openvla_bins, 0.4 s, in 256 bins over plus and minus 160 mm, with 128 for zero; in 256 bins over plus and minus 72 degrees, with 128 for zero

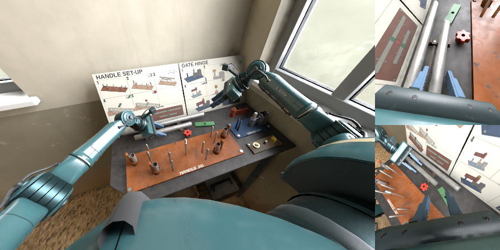R 122 -105 602, -62 42 66, 26 -68 68, 38. L -132 31 683, 55 26 79, 33 80 -50, 43. Base. Head -20 45. Camera 528, 0 -71 -70

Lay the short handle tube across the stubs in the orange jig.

128 128 128 128 128 128 88 128 129 129 128 128 128 7 128 128 128 128 128
